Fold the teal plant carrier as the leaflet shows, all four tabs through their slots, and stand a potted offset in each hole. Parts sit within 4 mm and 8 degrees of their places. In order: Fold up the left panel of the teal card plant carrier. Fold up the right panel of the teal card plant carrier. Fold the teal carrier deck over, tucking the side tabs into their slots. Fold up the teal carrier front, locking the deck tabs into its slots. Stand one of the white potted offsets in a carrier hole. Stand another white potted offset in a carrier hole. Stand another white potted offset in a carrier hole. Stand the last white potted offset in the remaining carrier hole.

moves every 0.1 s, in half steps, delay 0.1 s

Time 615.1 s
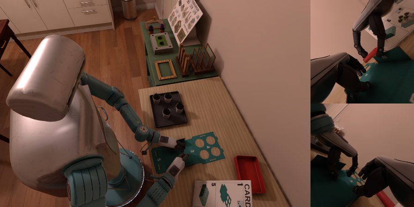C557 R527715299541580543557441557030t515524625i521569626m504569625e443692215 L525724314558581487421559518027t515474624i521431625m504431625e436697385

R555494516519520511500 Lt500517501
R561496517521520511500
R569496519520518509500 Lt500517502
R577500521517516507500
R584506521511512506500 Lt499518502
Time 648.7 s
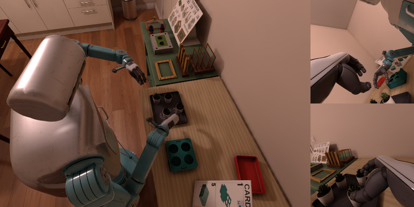C557 R513704362488558581596485525062t515508624i521585625m504585625e463707257 L476680397552558437464582545029t515475624i521431626m504431625e377656441

R495552527t500503500i500497500m500498500
R497546514t500509500i500491500m500492500
R498532508t500512500i500488500m500488500
R499516502t500511500i500489500m500488500
Rt500502500i500498500m501500500
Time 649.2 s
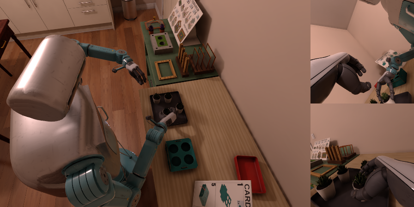C557 R512716369488557581596485525044t515517624i521575625m504576625e463706260 L476680397552558437464582545029t515475624i521431626m504431625e377656441

R500496500t500505499i500499500m501500500
R500484500t500511498i500496499m500498499
R500462500e518496501
R502448492500498500500t500511499i500493499m500492499e534490489
R511454456500484500500t500511498m500490498
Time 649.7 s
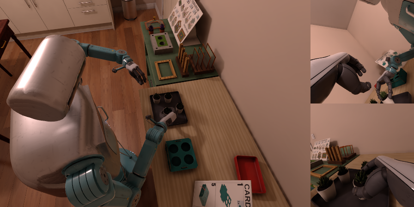C557 R512711369488557581596485525039t515521624i521571625m504578625e466706259 L476680397552558437464582545029t515475624i521431626m504431625e377656441

R520472417500470500500i500494499
R525482395500462500500t500512498
R523482394500460500500
R519482410500466500500
R517486427500474500500
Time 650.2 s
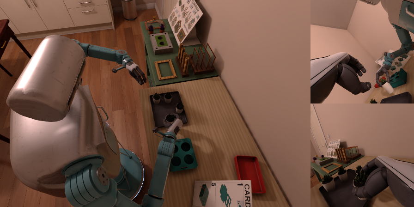C557 R515704347466558574585485550037t515520624i521569625m503576625e490685228 L476680397552558437464582545029t515475624i521431626m504431625e377656441

R516490438500478500500
R517490439499480502500
R519490440499480502500e512446461
R516490441500480500500e488484473
R511490442502478501500e477502479
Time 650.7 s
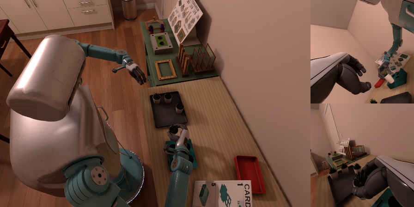C557 R519702331453559566574486566037t515520624i521569625m503576625e495669217 L476680397552558437464582545029t515475624i521431626m504431625e377656441

R513500434502476501500
R515514426500472500500
R512520445500478500500
R504520475
R499516497
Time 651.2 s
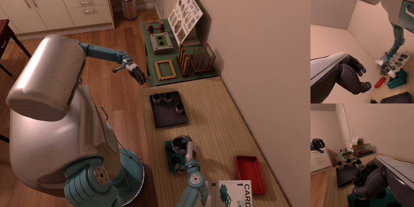C557 R522703315441558556561485578037t515520624i521569625m503576625e492670214 L476680397552558437464582545029t515475624i521431626m504431625e377656441

hold
R500502500
hold
hold
R492490498
R484484496
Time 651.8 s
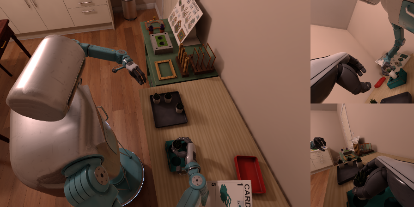C557 R521705315441558556560486579037t515520624i521569625m503576625e491670214 L476680397552558437464582545029t515475624i521431626m504431625e377656441

R484496496500502500500
R488514498
R496530500
R497542501
R500544500
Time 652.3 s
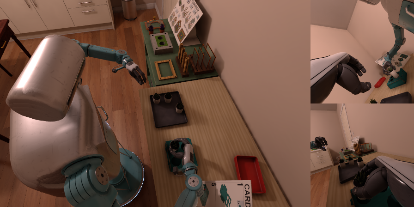C557 R518708314441558556560486578037t515520624i521569625m503576625e489672213 L476680397552558437464582545029t515475624i521431626m504431625e377656441

R500542500
R500532500
R498524499t500509499i499497500m501494499
R500512500t500503500i500499500m500498500
Rt500499500i500501500m500501500
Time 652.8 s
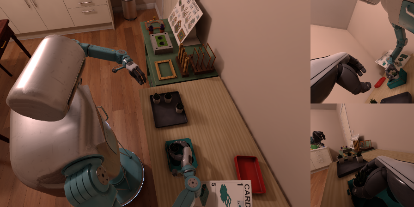C557 R518716314441558556560485578038t516520624i521569625m504576625e488676216 L476680397552558437464582545029t515475624i521431626m504431625e377656441

Rt500499500i500502500m500501500
R500500500t499499500i500503500m500502500
R500498500t499498500i500503500m500502500
R500494500t499494500i500507500m500506500
R500484500t500492500i500510501m500507500
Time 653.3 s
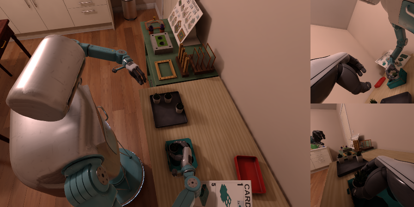C557 R518716314441558556560486578043t516517625i521572625m503579625e488676216 L476680397552558437464582545029t515475624i521431626m504431625e377656441

R500472500t500494500m500504500
R500450500i500505500m501500500
R501432507i500503500e516464484
R505436541498506499500t500498500i500504500m500501500e530472503
R507452579496510495500m500502500
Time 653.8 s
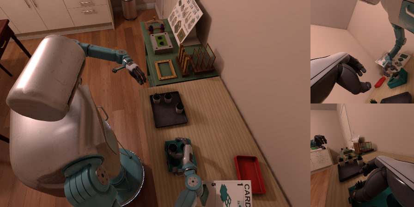C557 R519705316442559556561486578058t515510625i521583626m504583625e492669213 L476680397552558437464582545029t515475624i521431626m504431625e377656441

R509458601496512495500
R509460605496514495500
R508468607496516495500
R510476608494516494500
R511490609494516494500
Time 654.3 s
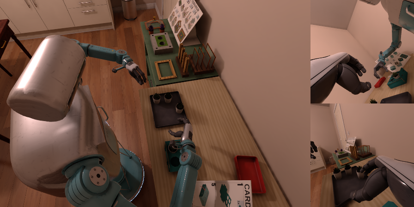C557 R521696339450563559568487572061t515509625i521585626m504585625e502669226 L476680397552558437464582545029t515475624i521431626m504431625e377656441

R511504609494516494500
R509516609494516494500
R511522609494516494500
R511528609494516494500
R510528599494514494500
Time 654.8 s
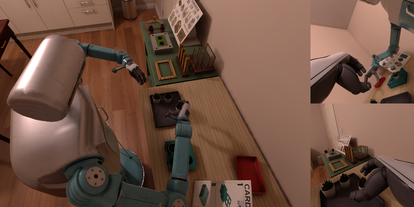C557 R524697370461568562577487563061t515509625i521585626m504585625e508678258 L476680397552558437464582545029t515475624i521431626m504431625e377656441

R505520562
R503510524
hold
R501504498500502500500
hold
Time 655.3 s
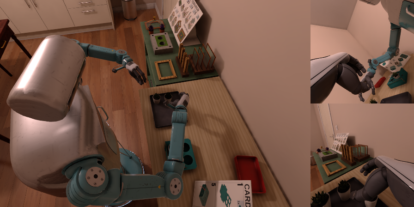C557 R525700381466570562580487559061t515509625i521585626m504585625e506679266 L476680397552558437464582545029t515475624i521431626m504431625e377656441

hold
R479506534
R459512567
R455526574
R467540557
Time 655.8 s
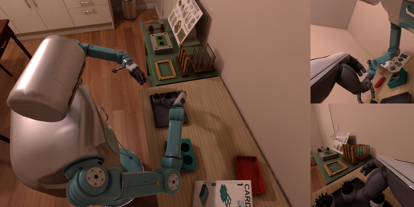C557 R521702388466570562580487559061t515509625i521585626m504585625e504681273 L476680397552558437464582545029t515475624i521431626m504431625e377656441

R477552538
R485554524t500502500i500499500m500497500e480510523
R491544513t500508500i500493500m500492500
R496530507t500511500i500489500m500488500
R499518502t500511500i500489500m500489500
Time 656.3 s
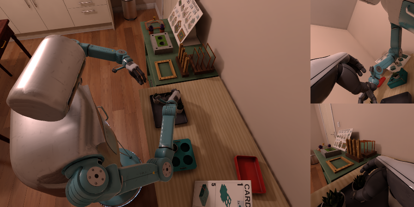C557 R515714398466570562580487559052t515513625i521581626m504580625e498685282 L476680397552558437464582545029t515475624i521431626m504431625e377656441

R500504500t500503500i500495500m500495500
R501494498t500500499i500498499m500499499
R500484500t500505499i500497499m500497499
R502464501t500511498i499494499m500496499
R501448494t501513498i499493499m500495499
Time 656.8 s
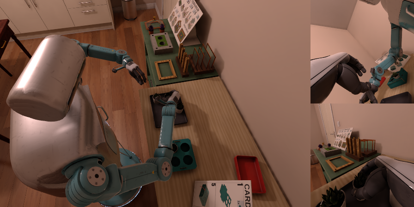C557 R515713398466570562580487559042t515517624i521572625m504576626e498684282 L476680397552558437464582545029t515475624i521431626m504431625e377656441

R503446461500494500500t501513498i500493499m500492498
R505452423500490500500t501513498
R508456402500486500500
R505458398499484502500e538468400
R507460399499484502500t500513498e534458400
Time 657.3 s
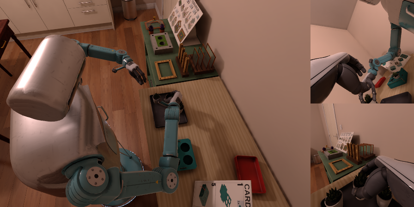C557 R516702385463571560577486563039t515518624i521569625m504575625e504682269 L476680397552558437464582545029t515475624i521431626m504431625e377656441

R507462399500486500500e525456400
R505462398500484500500
R506466396499484502500
R508470397499484502500
R507476395502484501500
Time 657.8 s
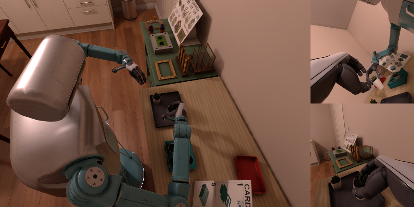C557 R518692358455571554568487572039t515518624i521569625m504575625e509671243 L476680397552558437464582545029t515475624i521431626m504431625e377656441

R506482392502484501500
R506486392499484502500
R508492393499484502500
R508498393500484500500
R508504393500484500500
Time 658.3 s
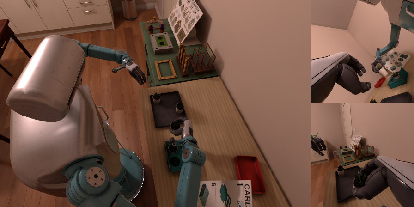C557 R519688330448571548557487581039t515518624i521569625m504575625e503661221 L476680397552558437464582545029t515475624i521431626m504431625e377656441

R508508393500484500500
R507518395499484502500
R507532404499486502500
R506560430502490501500
R503582461502494501500
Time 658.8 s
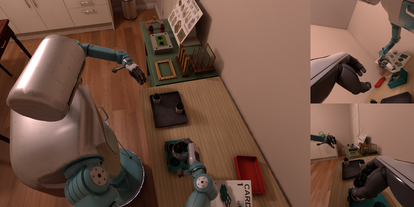C557 R521693301442571540546487588039t515518624i521569625m504575625e493656206 L476680397552558437464582545029t515475624i521431626m504431625e377656441

R501568485
R500538496
R501514498498500499500
hold
hold
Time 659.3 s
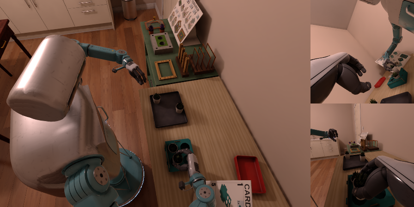C557 R521705298441570540544487589039t515518624i521569625m504575625e492660207 L476680397552558437464582545029t515475624i521431626m504431625e377656441

hold
R493498501500502500500
R487502500500504500500
R489520499e497496496
R496536500
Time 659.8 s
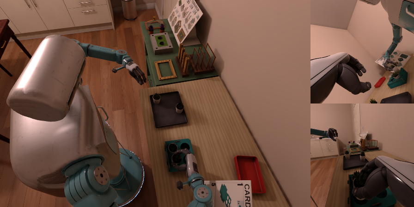C557 R519706298442571541546487588039t515518624i521569625m504575625e491659206 L476680397552558437464582545029t515475624i521431626m504431625e377656441

R500542500
R500542500
R500534500
R498526499t501510499i499496499m501494499
Rt500503500i500499500m500498500
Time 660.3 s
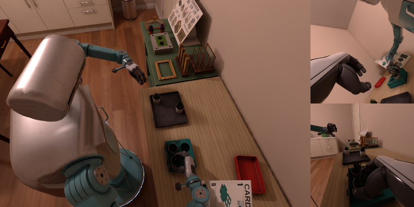C557 R519716298442570541546487588039t515518624i521569625m504575625e491664209 L476680397552558437464582545029t515475624i521431626m504431625e377656441

Rt500499500i500501500m500501500
R501500498t499499500i500501500m500501500
Rt499498500i500502500m500502500
R502498501t500498500i500503500m500502500
R500494500t500495500i500508500m500506500
R500486500t500494500i500512500m500506500
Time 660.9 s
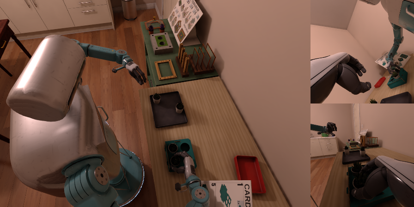C557 R519716298442571541546487588045t515515625i521572625m504578626e491663208 L476680397552558437464582545029t515475624i521431626m504431625e377656441

R500472500t500496500m500504500
R500450500
R499432506t500499500m500501500
R495440538501506503500t500498500i500502501m500502500
R489460574503512504500t500498500
